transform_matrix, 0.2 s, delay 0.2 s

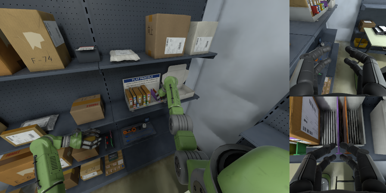R 738 -424 1125, 50 0 -87, 0 -100 0, 9, tips 18 -12 146, 18 13 146, -18 13 146, -18 -12 146. L 566 119 1062, 10 -89 -45, -99 -11 0, 36, tips 18 26 147, 18 -26 146, -18 -26 146, -18 26 146. Base. Head -22 35. Camera 117 -33 1651, 76 -30 -58, -37 -93 0
right matrix: 0.867 -0.002 0.498 0.738 -0.003 -1.000 0.001 -0.424 0.498 -0.003 -0.867 1.125; gripper: 0.009; thumb: 0.018 -0.012 0.146; index: 0.018 0.013 0.146; middle: -0.018 0.013 0.146; ring: -0.018 -0.012 0.146
left matrix: 0.046 -0.994 0.102 0.566 -0.443 -0.112 -0.889 0.119 0.895 -0.004 -0.446 1.062; gripper: 0.036; thumb: 0.018 0.026 0.147; index: 0.018 -0.026 0.146; middle: -0.018 -0.026 0.146; ring: -0.018 0.026 0.146
base: 0.000 0.000 0.000
head: -0.376 0.615

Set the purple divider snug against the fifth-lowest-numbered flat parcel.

right matrix: 0.866 -0.003 0.500 0.737 -0.004 -1.000 0.000 -0.424 0.500 -0.002 -0.866 1.117; thumb: 0.018 -0.013 0.146; ring: -0.018 -0.013 0.146
left matrix: 0.046 -0.994 0.102 0.566 -0.443 -0.112 -0.890 0.119 0.895 -0.004 -0.445 1.062; gripper: 0.037
